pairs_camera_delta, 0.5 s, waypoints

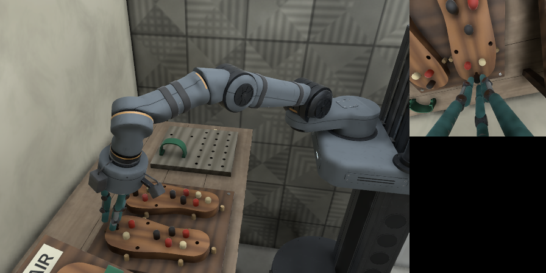R -222 199 797, -28 79 55, 32 62 -72, 19. Camera 648, 0 -84 -54

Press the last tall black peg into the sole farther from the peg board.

position x=+0 y=+19 z=+12 rotation rx=-0.1 ry=+0.1 rz=-0.1 grip=-8
